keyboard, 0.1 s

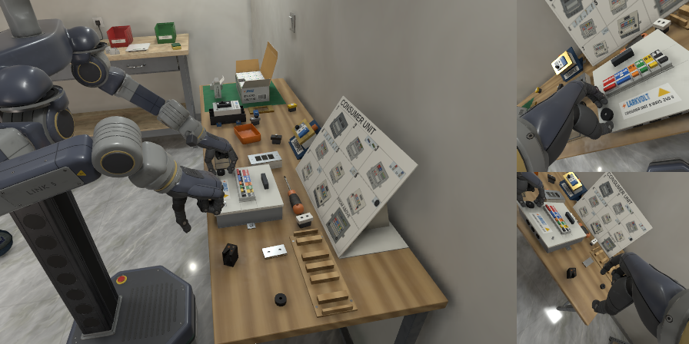R -123 431 484, 0 100 0, 83 0 56, 38, tips 11 9 124, 20 79 124, 6 46 63, -11 43 56, -22 42 51. L -138 580 875, 1 100 0, -95 0 -32, 36, tips 15 -21 124, 23 -72 126, 6 -72 125, -10 -40 66, -21 -39 60. Base. Camera 656, -2 56 83, 100 4 0

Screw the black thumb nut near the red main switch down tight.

R> x1 L> a1 s1 x2 thumb 0 -3 0 index 0 3 0 middle 0 1 0
